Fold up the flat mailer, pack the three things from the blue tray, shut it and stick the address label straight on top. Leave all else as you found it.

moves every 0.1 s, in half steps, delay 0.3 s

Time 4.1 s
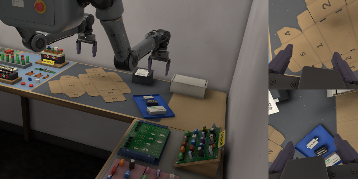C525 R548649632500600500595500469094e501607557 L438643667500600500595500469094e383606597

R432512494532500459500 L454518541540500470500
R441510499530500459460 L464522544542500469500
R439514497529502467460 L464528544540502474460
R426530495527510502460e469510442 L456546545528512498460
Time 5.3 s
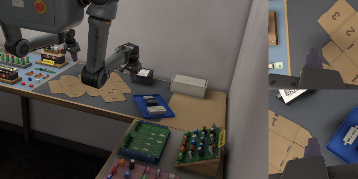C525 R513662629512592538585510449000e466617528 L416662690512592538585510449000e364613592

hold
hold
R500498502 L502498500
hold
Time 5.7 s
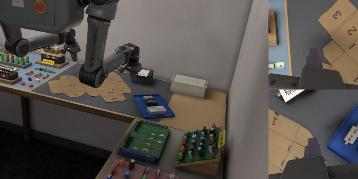C525 R513662629512592538585510449000e466617528 L417662690512592537585510449000e364613591

hold
hold
R504524499483500507500 L502524502484500504500
R506548501467500511500 L506548501467500511500
R513554504461500512500 L513556504462500514500
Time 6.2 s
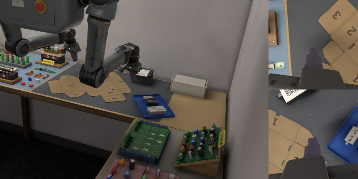C525 R513662630512592538585510449000e466617528 L417662690512592537585510449000e364613592

R508558499458500515500 L508558501460500514500
R506558497462500514500 L506558497461500512500
R504548501479500507500 L506548497477500508500
R502540500492500503500 L501540496490500503500
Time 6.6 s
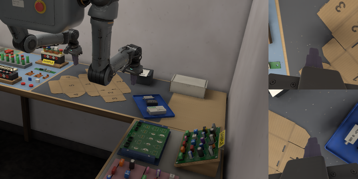C525 R515672630505599515585504447000e478616541 L418672691505599515585504447000e375605605

R497532494 L497534492
R498522498500500500500 L498522500
R500516502 L500516502
R500516500 L500516498
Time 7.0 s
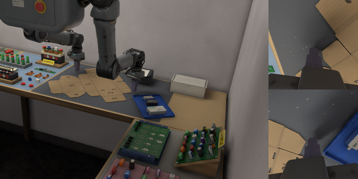C525 R515682629499600500585500447000e481615547 L419682690500600500585500447000e381598614

L500510498
hold
hold
R496504503 L504502499
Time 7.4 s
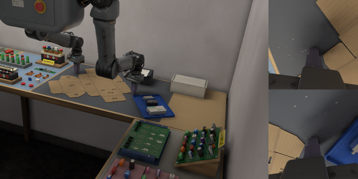C525 R515685629500600500585500447000e481614548 L419685690500600500585500447000e381597615

R493502505 L510500497
R485500510500500500500 L517500491
R477500508500502500500 L519498489500502500500
R472498476500508500500 L516498487500510500500
R470498434500518500500 L516498483500518500500
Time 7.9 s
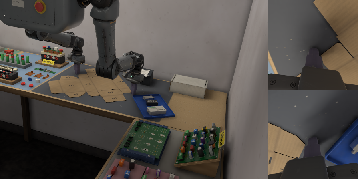C525 R514685630500600500585500447000e481614548 L421685689500600500585500447000e382597614

R454500396500528502500 L524500472500528500500
R440500372500534502500 L531500467500536498500
R429500365500538500500 L535500462498540498500
R423500368500540500500 L536502456498540500500
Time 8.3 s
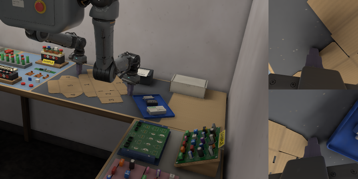C525 R507685618500600500577500436000e476617535 L425684686499600501577501436000e382599612

R420500373502538502500 L539500454500538500500
R416500375502538502500 L543500447500538498500
R409498380500540500500 L542502443498540498500
R410498390500538500500 L542502443498540500500
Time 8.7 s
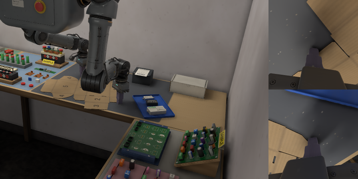C525 R492685589500600500555500417000e467614505 L432684678499600501556501417000e382601608

R429498418500530502500 L535500452498532500500
R447498443500520502500 L523500464498522498500
R475500465500510500500 L509500491
R496500476 L500502510
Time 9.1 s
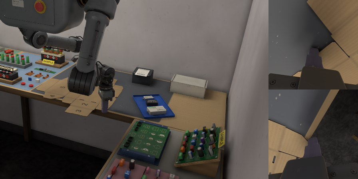C525 R474685565500600500531500405000e460605484 L441684667500600500531500405000e383604603

R504500487 L496500515500500500500
R501500496
hold
hold
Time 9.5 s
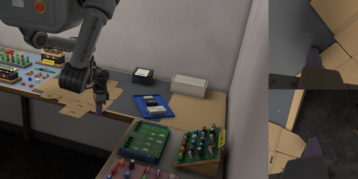C525 R472685559500600500527500404000e455601480 L442684667500600500527500404000e383603604

R504472516 L496474488
R511450535500494500500 L487450468500494500500
R529462568500466500500 L475464431500466500500
R540486603500436500500 L462488397500434500500
